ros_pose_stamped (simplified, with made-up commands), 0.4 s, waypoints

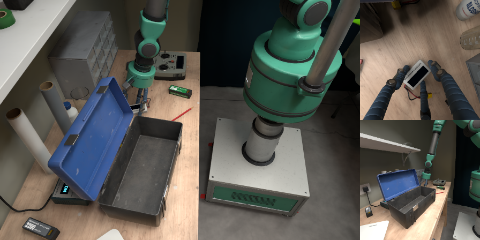R 619 274 23, 25 12 -96, 87 41 27, 63. Camera 285 994 798, 13 -66 -74, -98 -19 0
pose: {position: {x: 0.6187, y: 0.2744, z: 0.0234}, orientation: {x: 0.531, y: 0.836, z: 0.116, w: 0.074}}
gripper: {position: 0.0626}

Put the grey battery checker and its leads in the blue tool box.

pose: {position: {x: 0.6167, y: 0.2740, z: 0.0294}, orientation: {x: 0.536, y: 0.832, z: 0.121, w: 0.073}}
gripper: {position: 0.0514}
